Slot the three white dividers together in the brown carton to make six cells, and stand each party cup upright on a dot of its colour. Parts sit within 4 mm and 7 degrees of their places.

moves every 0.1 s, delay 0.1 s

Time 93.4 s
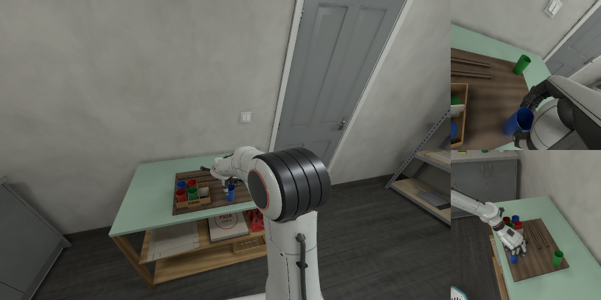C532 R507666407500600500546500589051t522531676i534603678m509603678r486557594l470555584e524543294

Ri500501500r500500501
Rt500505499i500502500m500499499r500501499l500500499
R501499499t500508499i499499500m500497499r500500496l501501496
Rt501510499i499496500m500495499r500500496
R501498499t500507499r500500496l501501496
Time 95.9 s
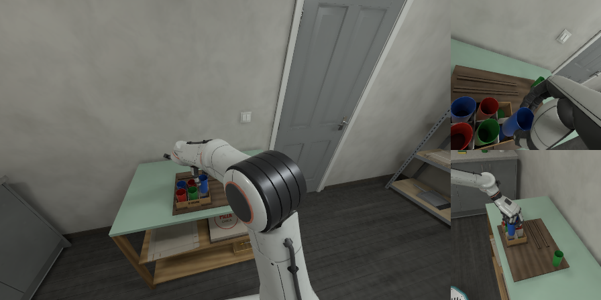C532 R469645405500600500539500592046t521533677i534600678m509600678r485561579l469560572e515543292

R501511499500499500500
R501522499
R501531499
R501535499
R501531499
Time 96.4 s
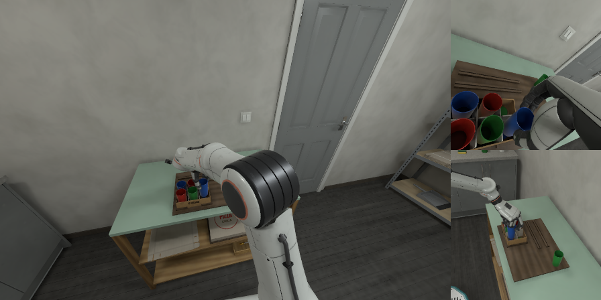C532 R469654405501600499538500593046t521533677i534600678m509600678r485561579l469560572e513545295

R502522499
R501513499t500506499i500498500m499496499
R501505499t500502500i500499500m500499500
Rt500499500i500501500m500501500
Rt500499500i500501500
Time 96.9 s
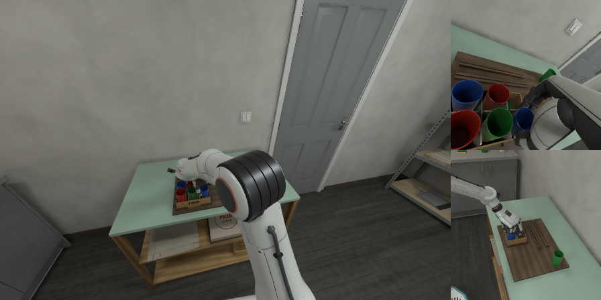C532 R469665405500600500538500593047t521532677i534601678m509600678r485561579l469560572e511547298

Rt500498500i500502500m500502500
Rt500498500i500503500m500503500
Rt500494500i500506500m500506500r500499502l500499502
Rt500495500i500504500l501496504
Rm500503500r500497509l501498506
Rt500499500r500498506l502497505
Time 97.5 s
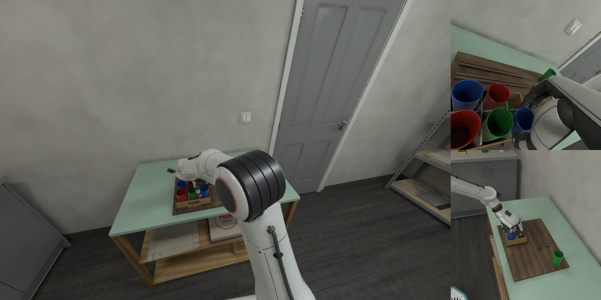C532 R469665405500600500538500593059t521526677i534607678m509607678r485560581l468558574e511547298

Rr501496506l501499507
Rr501498505l501499506
hold
Rr500500503l501500503
Rr499501502
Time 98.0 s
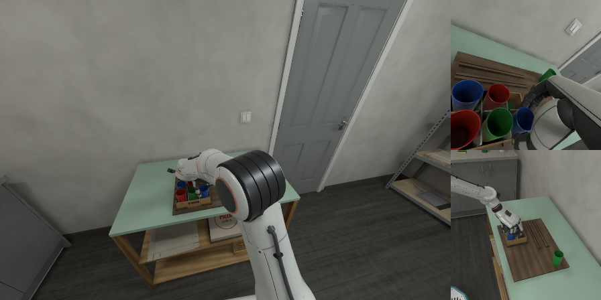C532 R469665405500600500538500593060t521525677i534607678m509607678r487556591l470555583e511547298

R501498499r499501502l500500501
R501492499
R502483499
R503472502500501500500
R507466506r500500501
R515473518500502500500
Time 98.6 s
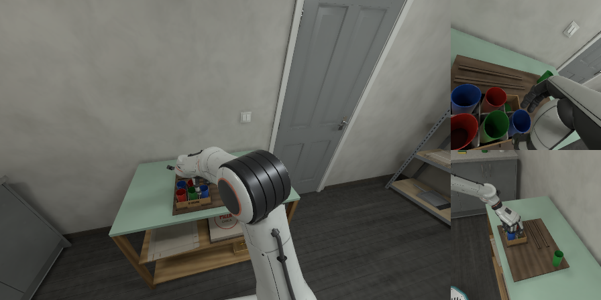C532 R469659405500600500538500592060t521525677i534607678m509607678r486557593l469555585e512546296

R523486529500503500500
R529496538500503500500
R532498542500503500500
R534499543500503500500
R533499543501503500500
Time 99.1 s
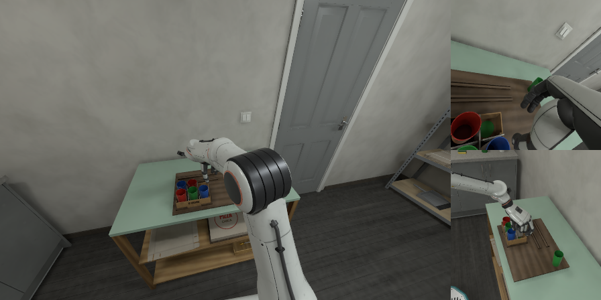C532 R481651421500600499543501590060t521525677i534607678m509607678r486557594l469555585e515549303

R533499543502503500500
R533499542502503500500
R533499543502503500500
R532499543502504500500
R533500544501504500500
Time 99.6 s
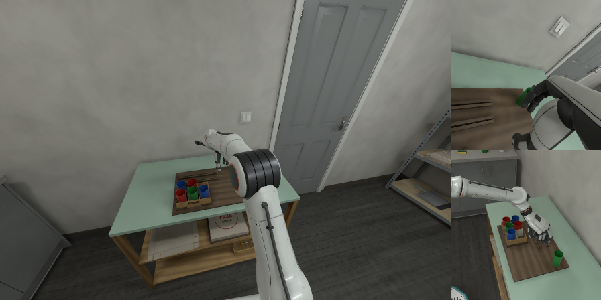C532 R498651445500600499547501588060t521525677i534607678m509607678r486557594l469555585e517558318

R532501542501503500500
R532503542502503500500
R528505537502503500500
R520507526
R512508515502501499500
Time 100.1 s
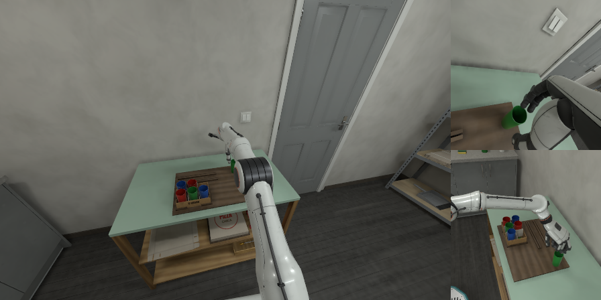C532 R514653467500600499553501585060t521525677i534607678m509607678r486557594l469555585e521577335

R504505506502501499500
hold
hold
hold
hold
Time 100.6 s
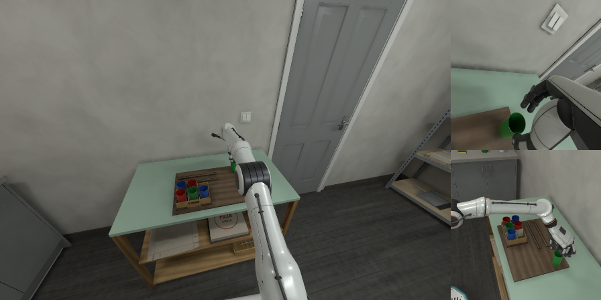C532 R518655471500600500554500584060t521525677i534607678m509608678r486557594l469555585e521582339

R501499499
R501502499
R500507499
R500514499
R500521499
R500520499
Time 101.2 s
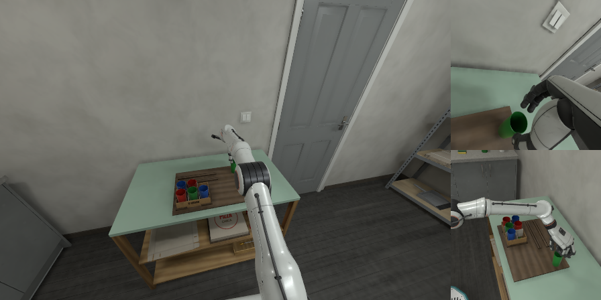C532 R517658472500600500554500584060t521525677i534607678m509608678r486557594l469555585e521583339

R500514499
R501506499
R501502499
hold
Rt500504500i500497500m500497500
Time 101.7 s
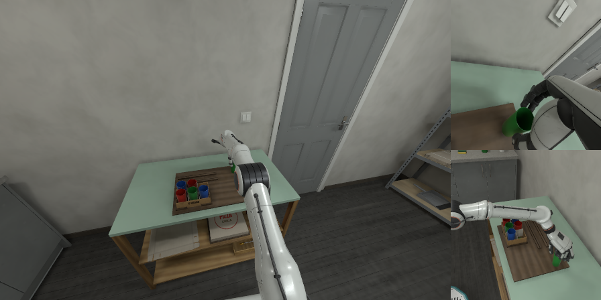C532 R517666472501600500554500584060t521525677i534607678m509608678r486557594l469555585e521584340

Rt500509500i500491500m500491500
Rt500503500i500499500m500499500
Rt501506499i500497499m500497499r500501498l501500498
Rt500499500i500499500m500496500r500501500l501500500
Ri499500500m500495500
Ri500501500m500495500r500500501
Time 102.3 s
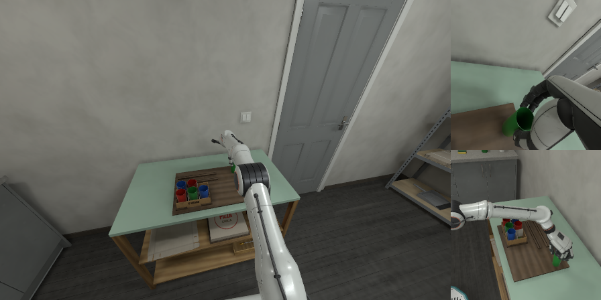C532 R517666472501600500554500584048t521532676i534602678m509601678r486557593l470555584e521584340

Rt500504500i500499500m500500499
Rt501509498i500497499m500500499r500500497l500501497
Rt501511498i500496499m500499499r500500496l501500496
R501498499t501508498m500497499r500500496l501501496
R501492499t500507499i499495500m500495499r500500496l501501496
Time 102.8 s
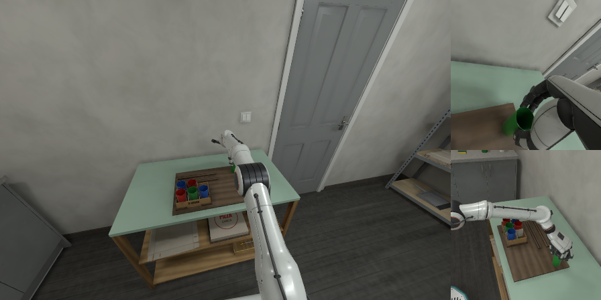C532 R517666472500600500554500584046t522534676i534602677m509601678r486557591l470556582e521584340

R500483498r500500496
R496469494r500501496l500501497
R490460489r500501496l500501497
R480460480
R472470471r500501496l500501497
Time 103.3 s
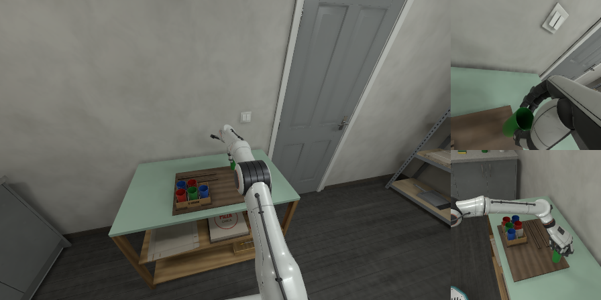C532 R515654469500600501554499584046t521533676i533601678m509600678r486558585l470558577e521579336

R467480466499500500500
R464487462r499501497l500501497
R463495461
R462498461r499502498
R463500461
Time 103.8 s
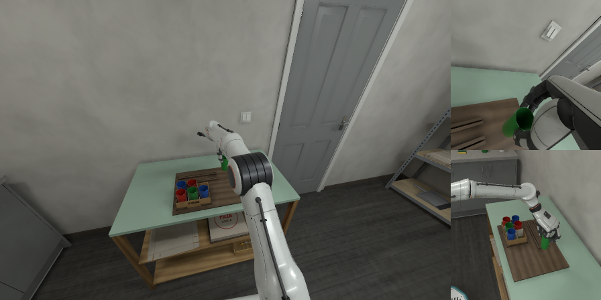C532 R498644452500600501554499584046t521533676i533601678m509600678r486559581l469559573e515563323

R463500461
R462500460
R463500462
R464500463
R467500466
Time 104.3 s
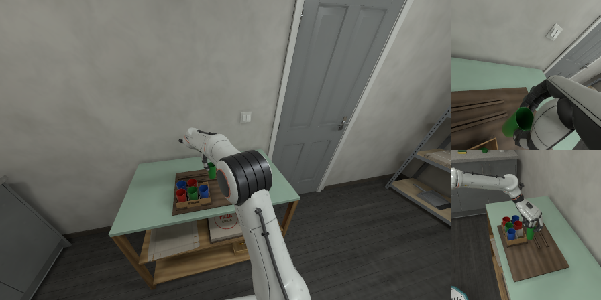C532 R477644432501600501554499584046t521533676i533601678m509600678r485560580l469559573e510555311

R475500474
R485500483
R494500492
hold
hold
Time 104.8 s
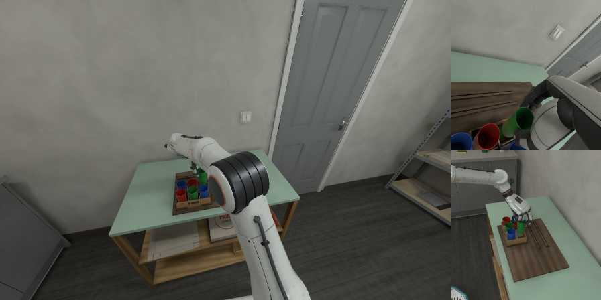C532 R465645420501600501554499584046t521533676i533601678m509599678r485560580l469559573e507553305

hold
R502504499500500501500
R502511499501500502500
R502522499502500502500
R502530499502500501500
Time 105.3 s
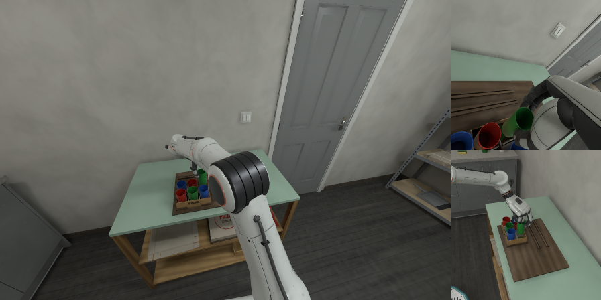C532 R466647420499600500554500584046t521533676i533601678m509599678r485560580l469559573e507553306

R502534498
R501530499
R501522499
R501513499t500506499i500497499m500497499
R501505499t500502500i500499500m500499500
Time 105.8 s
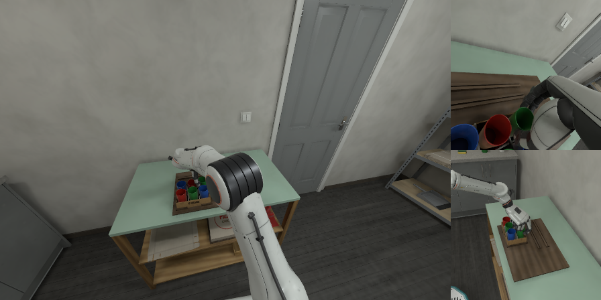C532 R466663420498600502554499584046t521533676i533601678m509599678r485560580l469559573e505556309

Rt500499500i500501500m500501500
Rt500499500i500502500m500502500
Rt500498500i500502500m500502500
Rt500498500i500503500m500503500
Rt500495500i500505500m500505500r500499502l500499502
Ri500504500m500505500r500498506l500500504
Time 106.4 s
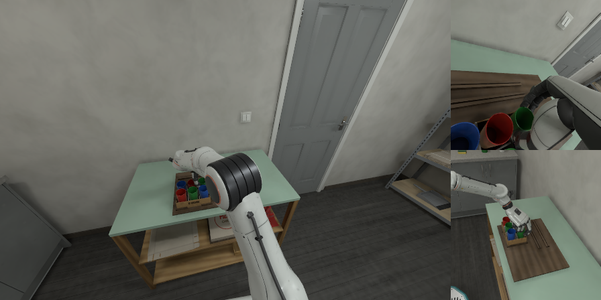C532 R466665420498600502554499584052t521530677i534604678m509603678r485560580l469559573e504556309

Rr500499505l500499505
Rt500498500r500498509l500499505
Rl501497507
Rr500499507l502497504
Rr500500503l502498504
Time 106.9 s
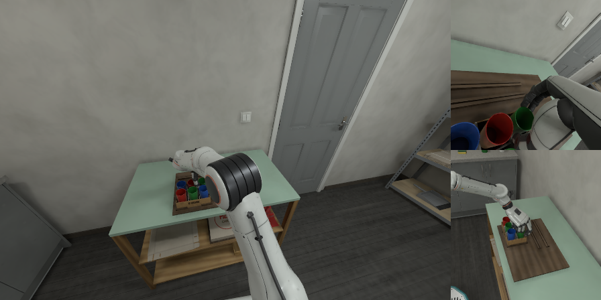C532 R466665420498600502554499584060t521526677i534607678m509607678r486557591l469556581e504556309

Rr500500502l501500502
Rl500500502
R501498499
R501492499
R501483499
R501469499
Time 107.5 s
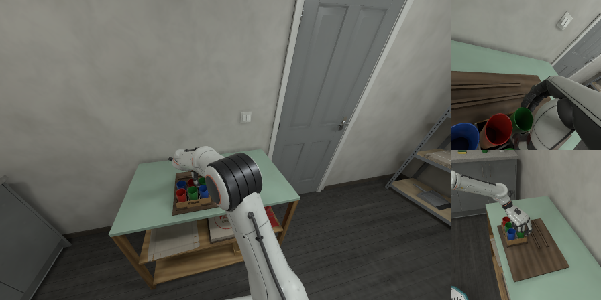C532 R466663420498600502554499584060t521526677i534607678m509607678r486557594l469555584e505556309

R502457499
R502450496
R502452493500500500500
R503462489
R504476485
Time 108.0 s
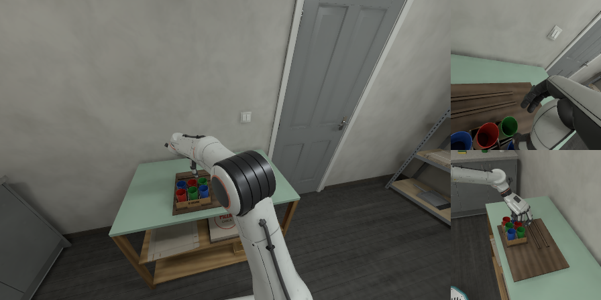C532 R466640418498600503554499584060t521526677i534607678m509607678r486557594l469555584e508550303

R505489483
R504496484
R503499490
R502499496
hold
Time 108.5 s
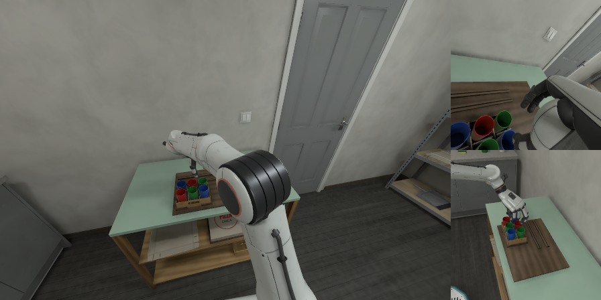C532 R467636412498600503554499584060t521526677i534607678m509607678r486557594l469555584e512546296

hold
hold
hold
hold
hold
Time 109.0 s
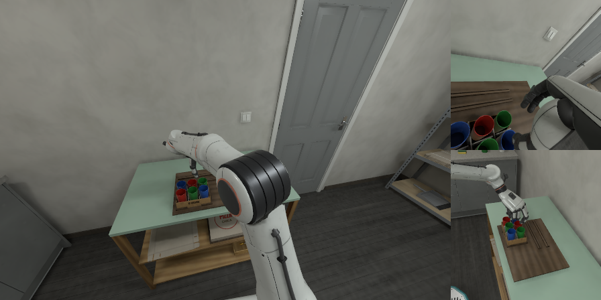C532 R468636412498600502554499584060t521526677i534607678m509607678r486557594l469555584e512546296

hold
hold
hold
hold
hold
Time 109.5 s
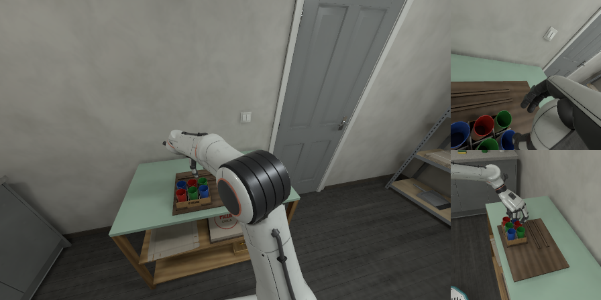C532 R468636412498600502554499584060t521526677i534607678m509607678r486557594l469555584e512546296

done
